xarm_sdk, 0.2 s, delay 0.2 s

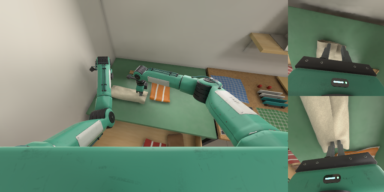R 626 21 821, -2 0 -100, 98 -20 -2, 10. L 695 279 842, -6 10 -99, 98 -19 -8, 36. Base. Head 0 55. Camera 129 0 1505, 57 0 -82, 0 -100 0
right.set_servo_cartesian([625.5, 20.6, 820.9, -178.9, 0.1, 78.5])
right.set_gripper_position(81)
left.set_servo_cartesian([694.9, 278.8, 841.6, -175.6, -5.0, 78.7])
left.set_gripper_position(278)
base.move(0.0, 0.0, 0.0)
head.move(0.0, 55.1)

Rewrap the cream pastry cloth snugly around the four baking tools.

right.set_servo_cartesian([621.9, 21.5, 821.9, -178.9, 0.3, 78.5])
right.set_gripper_position(16)
left.set_servo_cartesian([694.9, 278.7, 841.5, -175.6, -5.0, 78.7])
base.move(0.1, 0.0, 0.0)
